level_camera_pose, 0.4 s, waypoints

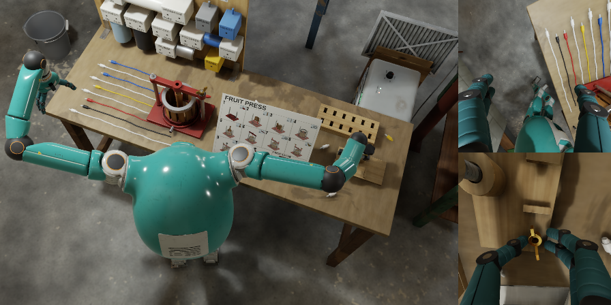R 543 1742 795, -1 100 1, -19 0 -98, 26, tips 0 -19 146, 12 27 147, -12 23 147. L -636 1457 940, 0 100 1, 72 -1 70, 126, tips 0 75 145, 12 -74 147, -12 -74 147. Base. Camera 1771, 2 90 44, 100 -3 0
R636936449499600501481500402026t500500500i500500500m500500500 L341864485500600501572499570126t500500500i500500500m500500500 B500500500

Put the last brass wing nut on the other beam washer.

R636936449499600500481500402018t500506500i500498500m500499500
